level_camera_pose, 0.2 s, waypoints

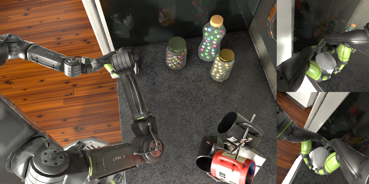R -132 895 561, 0 100 1, -1 -1 100, 51, tips 14 1 124, 16 90 126, 7 45 63, -10 42 56, -22 42 51. L -136 915 558, 79 53 -31, -41 7 -91, 92, tips 16 -8 125, 26 -135 107, 6 -94 126, -9 -40 59, -21 -40 53. Camera 942, -9 90 44, 100 9 0
R467724390500600501499499600051t500500500i500500500m500500500r500500500l500500500 L466729389579553469459507409092t500500500i500500500m500500500r500500500l500500500

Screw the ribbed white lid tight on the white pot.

R467724390500600500516500599036t504535497i501467496l501500500 L466729389579553469459507409077t499485499i500499499m500515498r500500501
